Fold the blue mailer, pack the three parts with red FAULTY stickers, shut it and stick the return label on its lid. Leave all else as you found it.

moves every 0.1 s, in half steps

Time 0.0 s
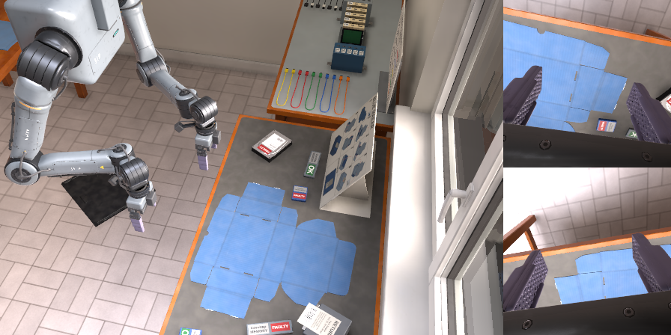C548 R417831495500600500522500597094e336778503 L465821550500600500522500597094e413782622

hold
L501500498
L509496492500504494500
L523492483498510487500
L536486473496518480500
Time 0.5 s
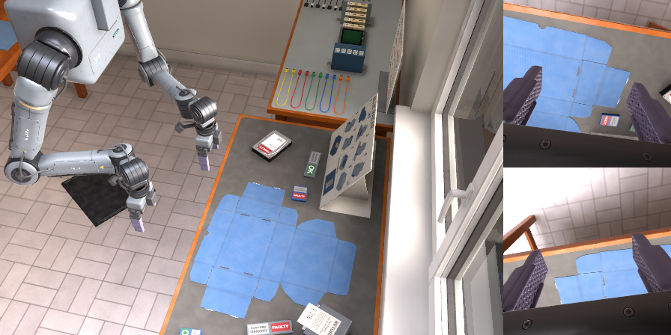C548 R417831495500600500522500597094e336778503 L467820548505600499526499597094e414782622

L545480463494524474500
L556470450493532465500
L561464439491538461500
L561456426491544458500
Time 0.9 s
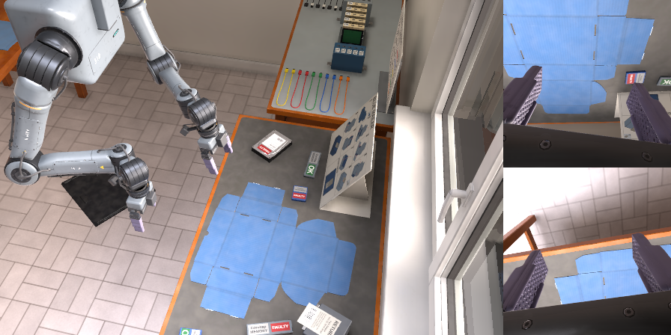C548 R417831495500600500522500597094e336778503 L479814538528596491547495588094e424779622

L558450418491550455500
L549448413491556452500e572468509
L534450411492560454500e580460511
L522454416496564459500e579452510
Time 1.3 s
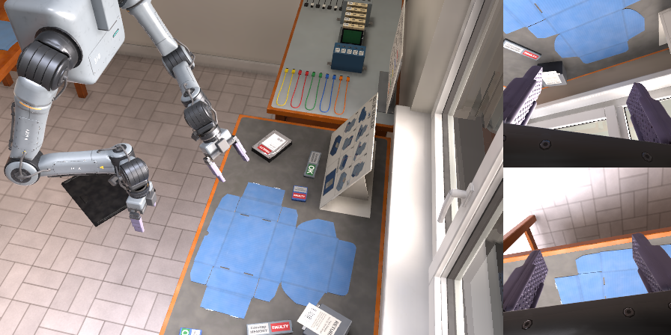C548 R417831495500600500522500597094e336778503 L490803519551580469574478563094e439772623

L509464426499566465500e577446508
L498480441503566469500e577440511
L493496462508564475500e575432514
L493512486514562483500e572426514
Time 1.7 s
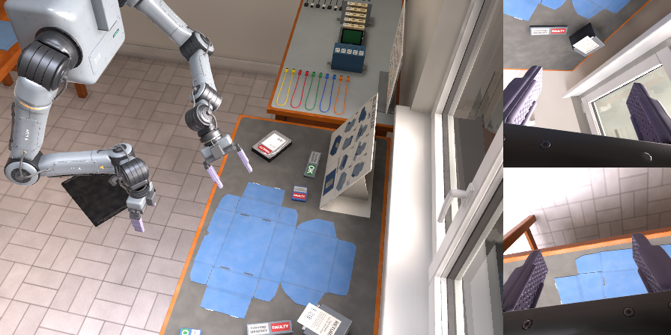C548 R417831495500600500522500597094e336778503 L490798506548569446587456521094e456759624

L498526514522558490500e568420516
L508536543528552495500e562416517
L520540572534544500500e557410517
L532538598540536505500e549410516
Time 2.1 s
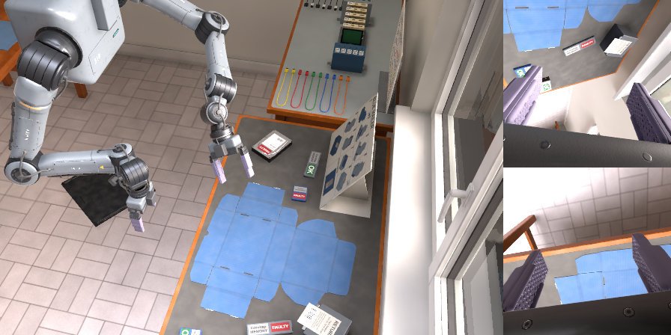C548 R417831495500600500522500597094e336778503 L492805514530578446585452478094e470740628

L541528617542526510500e542410518
L548516631542518512500e534414519
L550504638544510514500e527414518
L549490640541502514500e521418515
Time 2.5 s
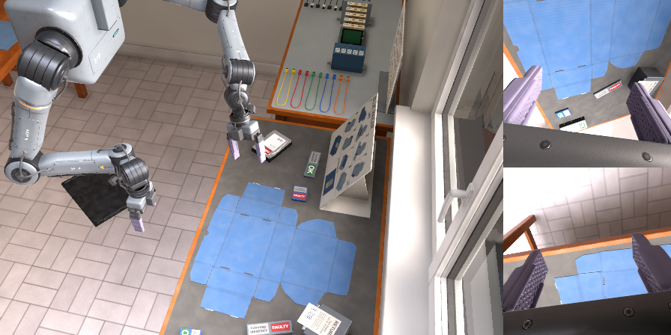C548 R417831495500600500522500597094e336778503 L502809542516594469583470453094e478722633

L547478635538494514500e515424516
L542470626534490513500e510432516
L533466612529490512500e505440515
L527466597525488511500e503450508
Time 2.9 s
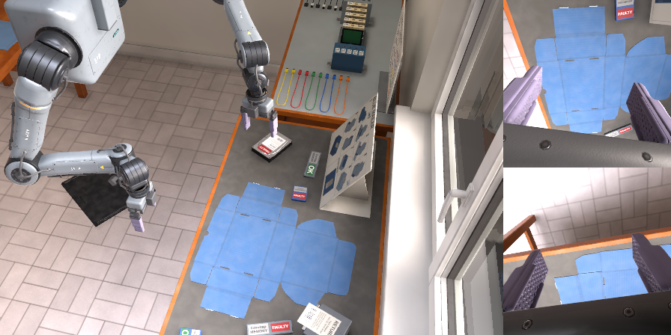C548 R417831495500600500522500597094e336778503 L511803569508599494587490452094e480707637

Re500500500 L520468578519488508500e502462507
L513474559515490507500e500472506
L509482539510492503500e502480504
L506488518506496502500
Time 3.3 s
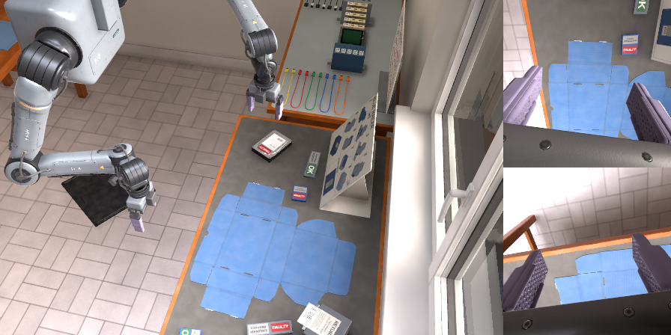C548 R417831495500600500522500597094e336778503 L514797582503600505591499459094e480700639

L501498508
hold
hold
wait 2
R504500498
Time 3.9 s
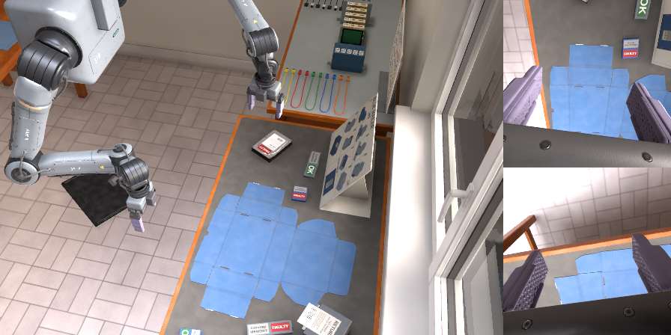C548 R417831495500600500522500597094e336778503 L514797584503600507591500459094e481700638

R514498499497498497500
R527496497494494495500
R538494496491492492500
R553490493487490491500
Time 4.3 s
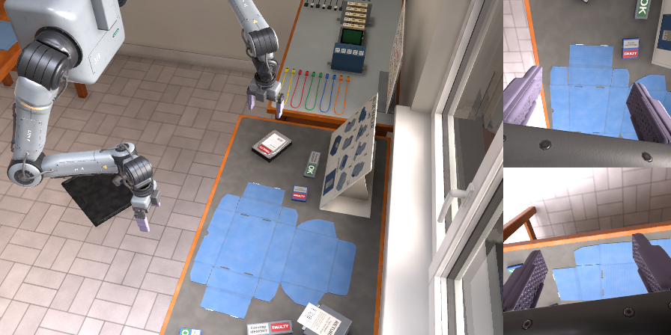C548 R423830494504600496519503598094e339779501 L514797584503600507591500459094e480700638

R565486495486486488500e531506476
R578482496485484484500e536508483
R589478500482482482500e541506477
R599472501478480476500e547502469
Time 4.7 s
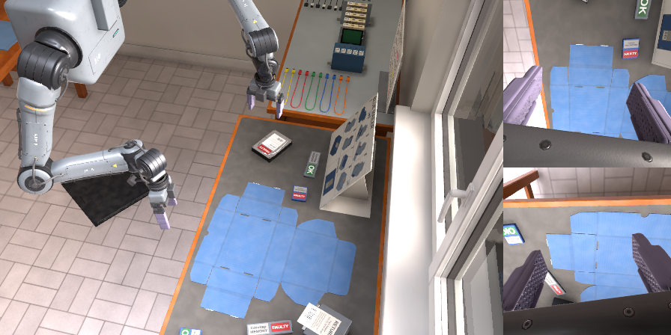C548 R440826493515598484508515599094e347780495 L514797584503600507591500459094e480700638

R608466506478478473500e553500466
R616460515478476470500e555498463
R622452523478472468500e560494461
R622448533480470465500e561488460
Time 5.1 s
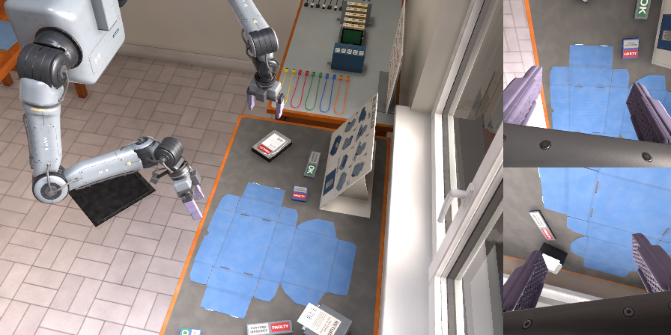C548 R465818496539588473495531595094e360779485 L514797584503600507591500459094e481700638

R618446544483468464500e562484458
R612446554485464466500e563478457 L500500500
R602450559486460467500e562470456
R589458566488458468500e560464452
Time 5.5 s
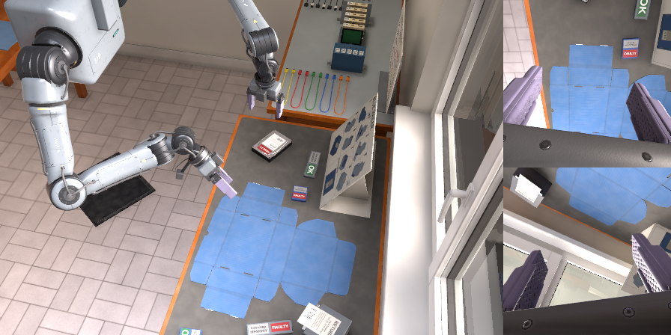C548 R489807507566571477481546587094e375773475 L514797583503600507591500459094e480700638

R573470568491456474500e559458450
R557482562494454482500e556450448
R539498552496454489500e551440447
R521516537497458497500e546434447
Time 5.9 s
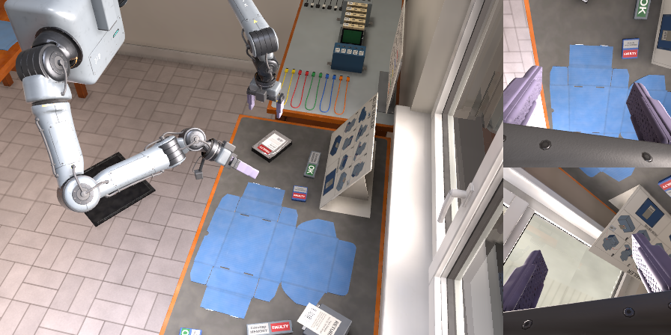C548 R502803520581559497462555574094e388762464 L514797583503600507591500459094e480700638

R504530520499460507500e542430449
R490540497500464516500e535428451
R476546476500470521500e531426455
R466544466499476528500e528426461
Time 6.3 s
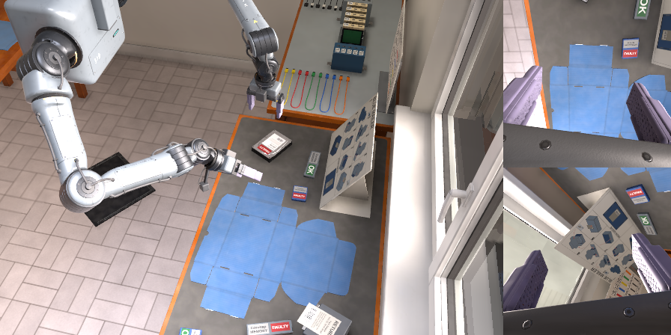C548 R501811520573566517439551561094e396747453 L514797583503600506591500459094e480700638

R461536459498480533500e527428468
R459526459497482534500e527432475
R456516462497486534500e528438482
R458504472495486533500e532444491
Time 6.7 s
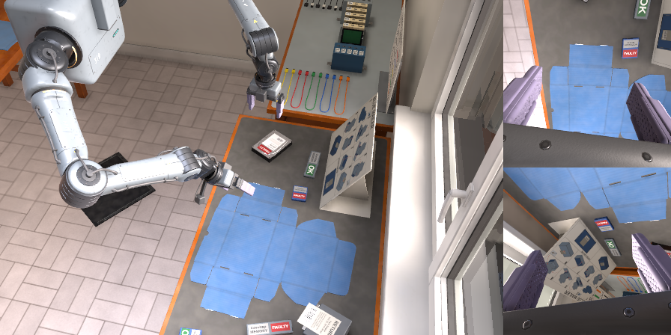C548 R492817511552582524421535551094e402732448 L514797583503600506591500459094e480700638

R461492475491486532500e535444496
R464484477488488529500e537444500
R466480476488490526500e534448503
R467476471488492526500e533446505
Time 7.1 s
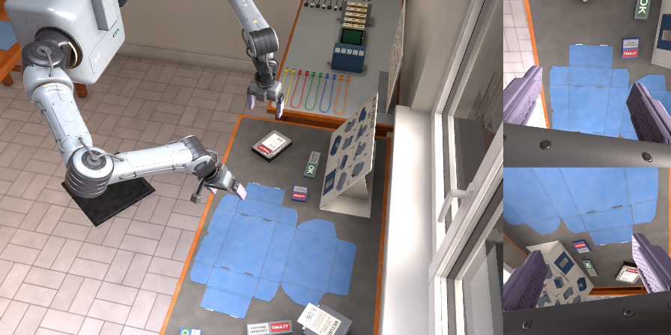C548 R484814505531593521411521541094e409721447 L514797584503600507591500459094e480700638

R468472464485494527500e533446507
R470470461482496524500e526452507
R471470460485498521500e519458506
R473468458486500520500e516458506
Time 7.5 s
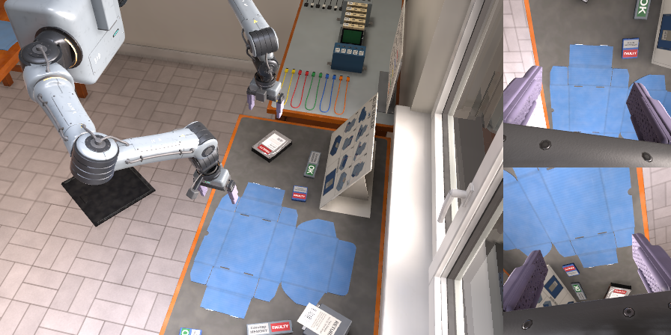C548 R477808497514598510408509537094e414710448 L514797584503600507591500459094e480700638

R476468458484502518500e519460508
R479470463484502515500e515460507
R481472467487504512500e512468505
R484474470488504511500e509470505
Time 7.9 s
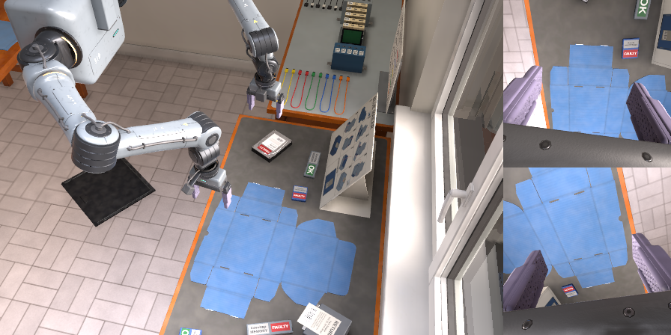C548 R472801488503600500408503539094e416702449 L514797584503600507591500459094e480700638

R487478475492504509500
R490482481493502508500
R493490486493502505500
R497494495
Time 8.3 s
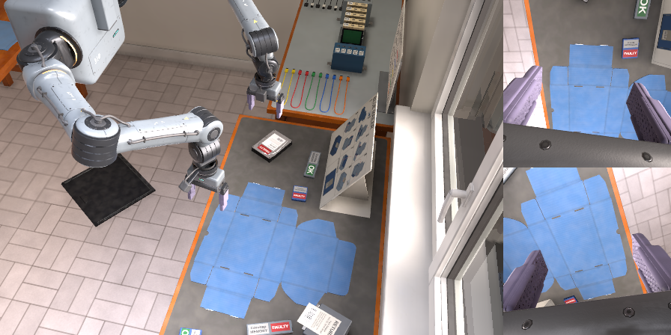C548 R470797483498600494409500541094e417698449 L514797583503600506591500459094e481700638

hold
hold
hold
B499498501
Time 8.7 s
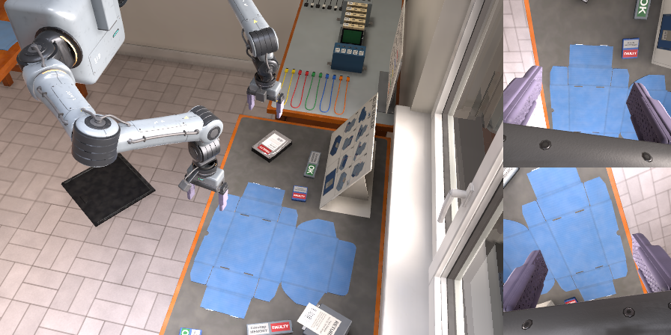C548 R469797483497600493409500541094e417698449 L514797584503600507591500459094e480700638

B495491505
B488479511
B481466517
B477456522
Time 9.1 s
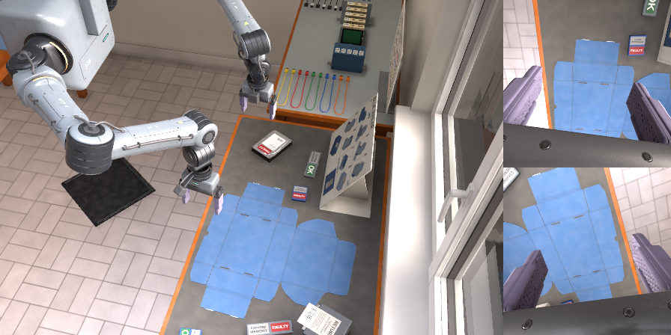C548 R465797478498600493407500538094e415698444 L506797580502600507593500463094e472700635

B474450526
B474450526
B476454524
B479461520
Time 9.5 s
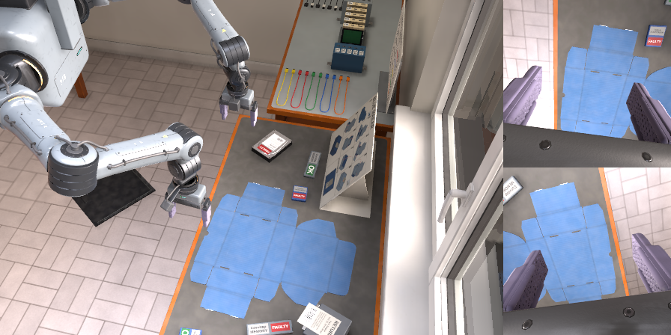C548 R457797467498600493405500530094e410698429 L490797571502600507595500470094e452700623

B485472515
B492485508
hold
hold
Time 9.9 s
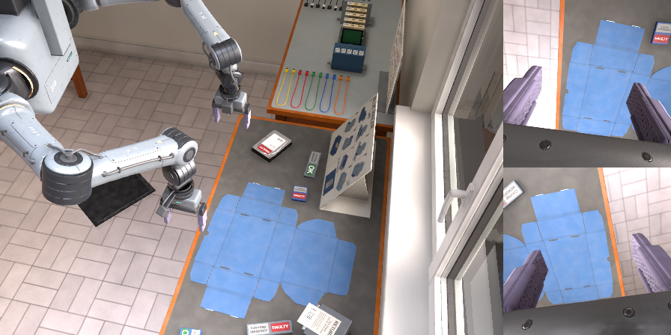C548 R455797464498600493404500528094e408698423 L486797569502600507596500472094e445700619

hold
hold
hold
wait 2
R500504500 L500504500
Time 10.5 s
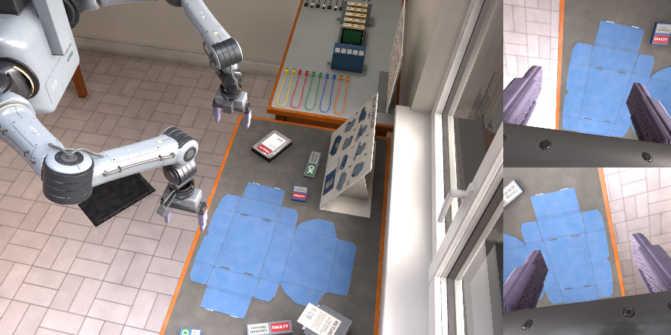C548 R455797464498600493404500528094e408698423 L486797569502600507596500472094e445700619

R500512500e500512500 L500512500e500512500
R500522500e500522500 L500522500e500522500
R500530500e500530500 L499530502e500532503
R500534500e500538500 L500534500e500538503
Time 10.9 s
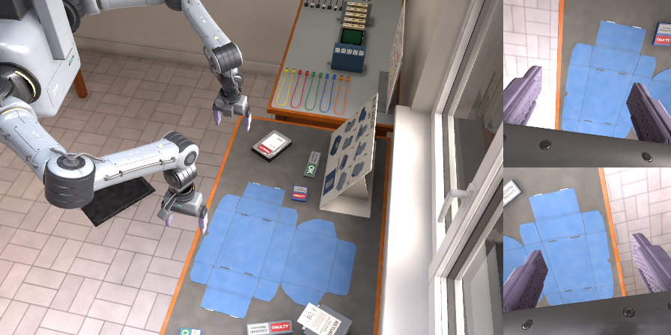C548 R455801464498600493404500528094e408703423 L486801569502600507596500472094e445704619

R500542500e500542500 L500542500e500542500
R500552500e502546501 L500552500e500546497
R500552500e502548501 L500552500e500546497
R500544500e500542500 L500544500e500542500
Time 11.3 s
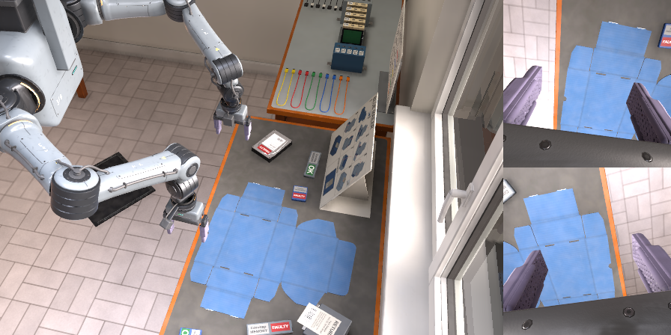C548 R455812464498600493404500528094e408713423 L486812569502600507596500472094e445714619

R500538500e498540499 L500538500e502538501
R500540500e500540500 L500540500e500540500
R498538499e500538500 L500538500e502538501
R500538500e500540500 L500540500e502540501
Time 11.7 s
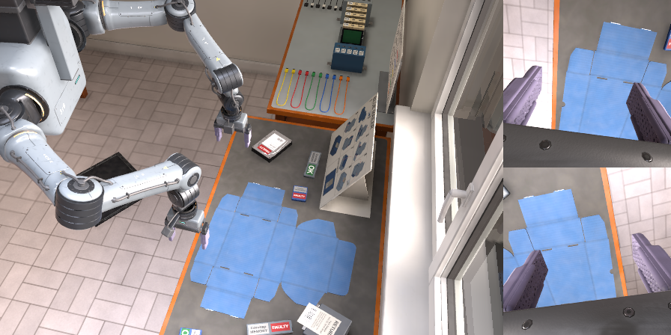C548 R455821464498600493404500528094e408721423 L486821569502600507596500472094e445723619

R500542500e500542500 L500542500e500542500
R500542500e500540500 L500540500e500542500
R500542500e500542500 L500540500e502542501
R500540500e500542500 L500540500e502540501
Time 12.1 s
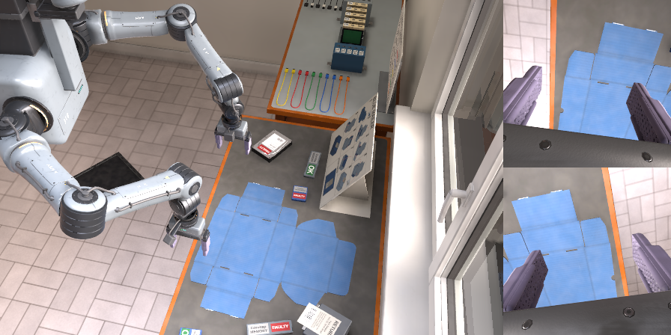C548 R455830464498600493404500528094e408731423 L486830569502600507596500472094e445732619

R500542500e500540500 L500542500e500542500
R500542500e500542500 L500544500e500544500
R500544500e500544500 L500546500e500544500
R500544500e500544500 L500544500e500544500
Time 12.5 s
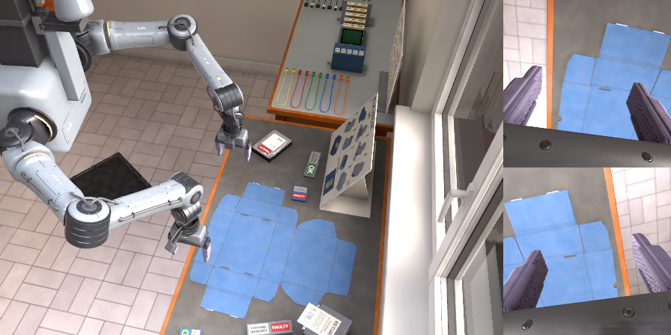C548 R455840464498600493404500528094e408740423 L486840569502600507596500472094e445742619

R500542500e500544500 L500542500e502542501
R500540500e498544499 L500542500e500542500
R500544500e500544500 L500544500e500544500
R500546500e500544500 L500544500e500544500
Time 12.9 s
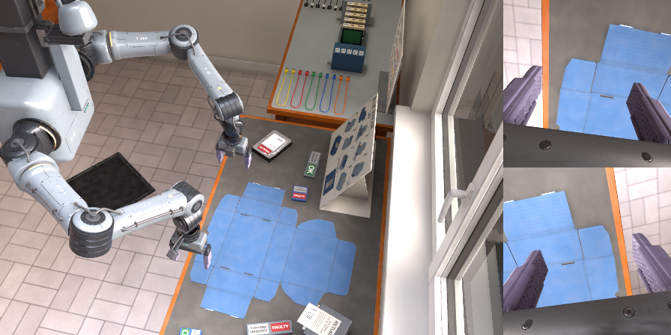C548 R455849464498600493404500528094e408750423 L486849569502600507596500472094e445751619

R500544500e500544500 L500542500e502544501
R500542500e500542500 L500542500e502544501
R500542500e500542500 L500542500e500542500
R500540500e500542500 L500542500e500540500
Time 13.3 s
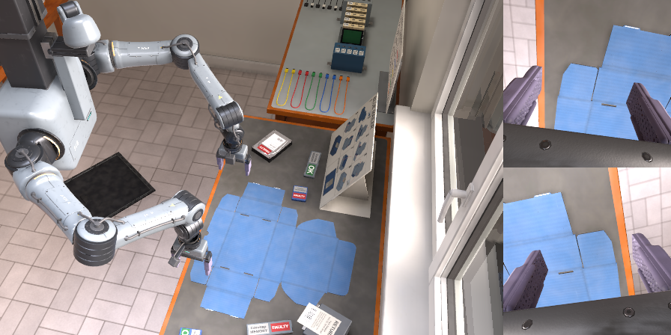C548 R455859464498600493404500528094e408759423 L486859569502600507596500472094e445761619

R500538500e498540499 L500538500e500540500
R500532500e498536499 L500532500e499536502
R500526500e498530499 L500526500e500530503
R500518500e498520499 L500518500e500520500
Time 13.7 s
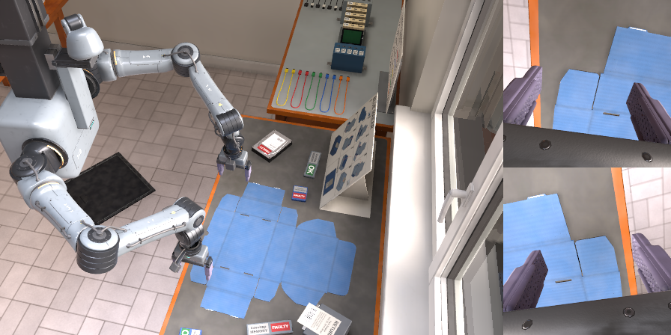C548 R455866464498600493404500528094e408767423 L486866569502600507596500472094e445769619

hold
hold
hold
hold
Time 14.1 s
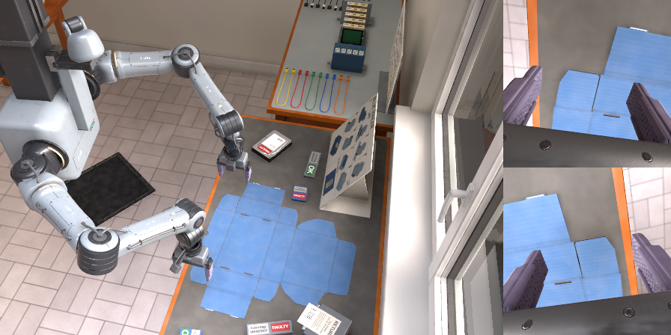C548 R455867464498600493404500528094e408768423 L486867569502600507596500472094e445770619

hold
R500510500500500500460 L500510500500500500460
R500516500500500500460 L500516500500500500460e500502494
R500518500500500500460 L500518500500500500460e502498494
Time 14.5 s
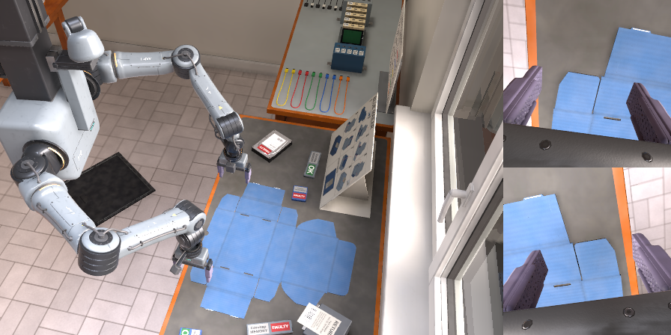C548 R455869464498600493404500528094e408769423 L486869569502600507596500472094e445770618

R500516500 L500516500e501496493
R500518500 L500516500
R501518498500500500460 L501518498500500500460
R498518499500500500460 L498520499500500500460
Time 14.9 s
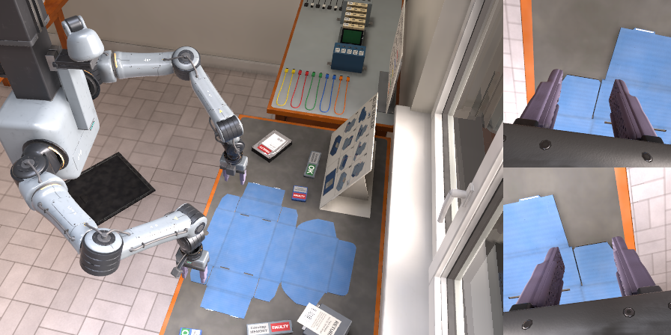C548 R455873464498600493404500528047e409771424 L486873569501600507596501472045e446771617

R500516500500500500460 L498518499500500500460
R500518500500500500460 L500518500500500500461
R500518500 L502516501
R500518500 L500518500
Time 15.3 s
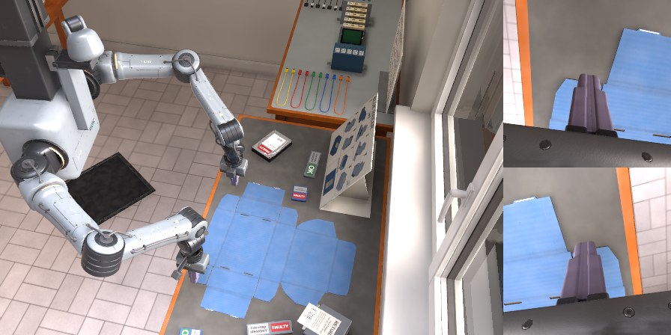C548 R455877464498600493404500528000e409773424 L486877569501600507596501472000e446773616

R501522498 L500522500
R501538498 L500538500
R500552500 L500552500
R499552502 L497552500
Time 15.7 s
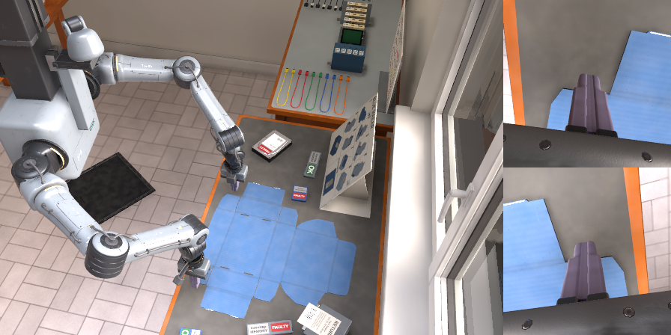C548 R455886464498600493404500528000e411777426 L486886569501600507596501472000e445778614

R500542500 L500542500
R501522498 L500524500
R500506500
hold
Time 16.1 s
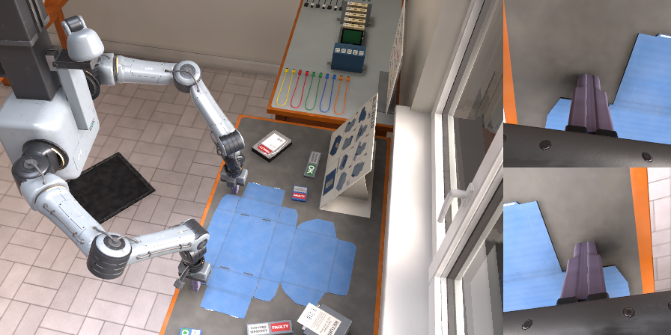C548 R455890464498600493404500528000e411780427 L486890569502600507596500472000e445782613

hold
R502500507 L498502490
R503500515 L495502485
R502500513 L495502485
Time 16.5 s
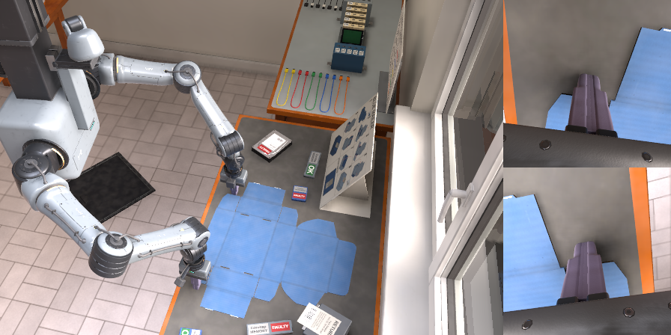C548 R456890465498600493404500528000e412781428 L486890568502600507596500472000e445782612

L495502490
R492500503 L485502493
R482500506501498498500 L470502495497498500500
R468500509503496500500 L452502501497496500500
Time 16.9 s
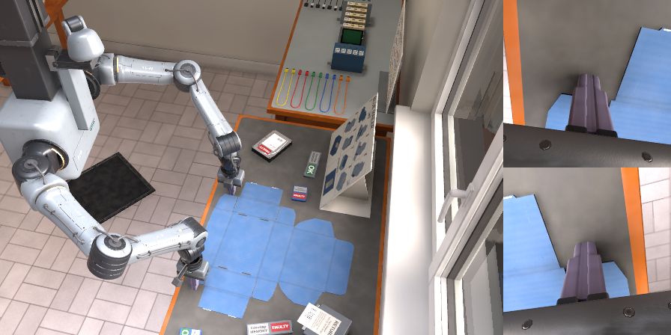C548 R453890465498600492404501528000e411781427 L482890568502600507596500473000e445782614

R457500510503494500500 L436502503499496502500
R451502511e486496485 L431502504499496502500
R451502511500496500500 L429502502499496502500
R450500512502494501500 L431502504499496502500
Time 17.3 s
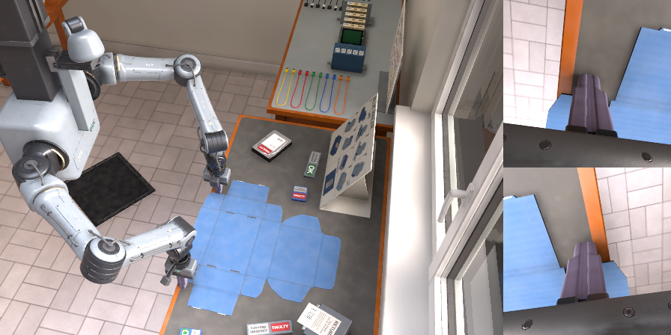C548 R443890466499600492403501524000e408780423 L469890570502600508597500476000e444782622

R450502512503494500500 L428502504499496502500
R451502511503494500500 L428502504499496502500
R451500511503494500500 L428502504497496500500
R450500512503496500500 L431502504497494500500e495502522
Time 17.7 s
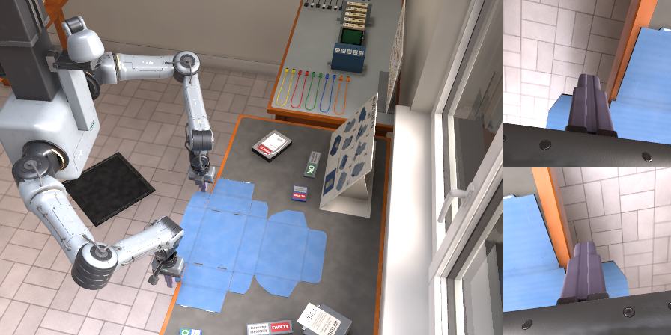C548 R432890467499600492402501520000e404780420 L454890572502600508598499480000e443784628

R453500512503496500500 L435500502497494503500e496500517
R464500511503496500500 L448498500
R474500509503496500500 L459498499499498502500
R482500508 L473500498
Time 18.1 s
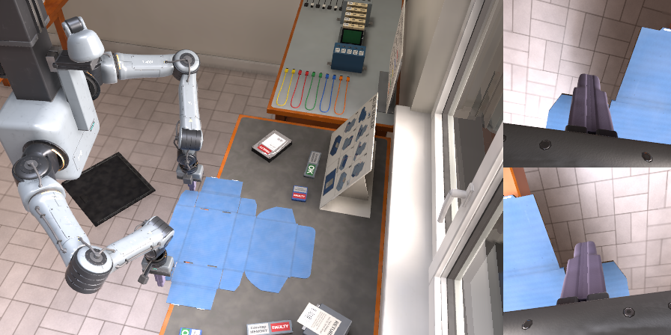C548 R425890468499600492402500517000e400781417 L444890574501600508598500482000e442784631

R489500506 L484500497497498500500
R497498500 L494500500
R500498497 L499498504
R500500494500500500500 L500500506
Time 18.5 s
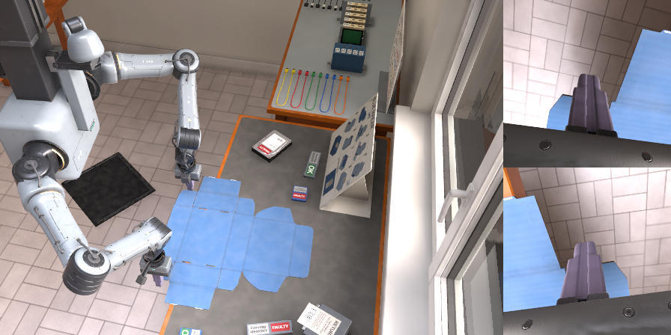C548 R424890468499600493402500517000e399781416 L442890574501600507599500483000e441784633

hold
hold
hold
R500464500 L500484500
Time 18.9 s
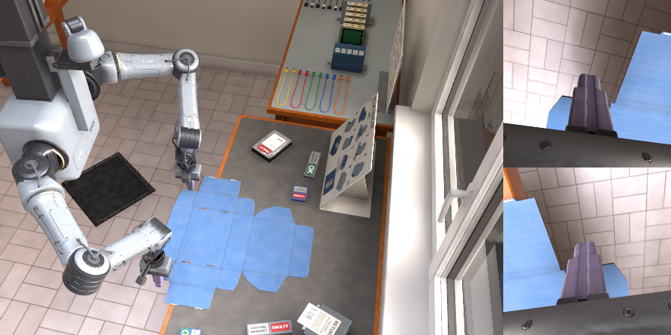C548 R424889468499600493402500517000e399781416 L442890575501600507599500483000e441784633

R503430500501498498540e488460490 L500468500
R515428497502492494540 L501464496
R529444494506484487540 L501468493500500497500
R550464491511472478540 L497474485497500495500
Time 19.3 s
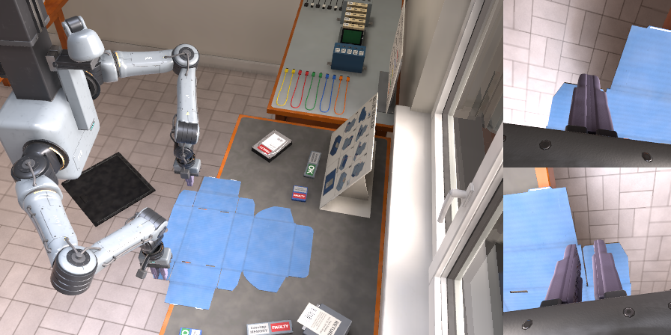C548 R429875467507600497401507508025e394774412 L443882573503600506599498483000e441780634

R569482491516462469540 L494482476497500492500
R579490488517458465538 L493490465495502488500
R580488487517456462500 L494494455492502485500
R580486487518456460500 L492498451489500482500
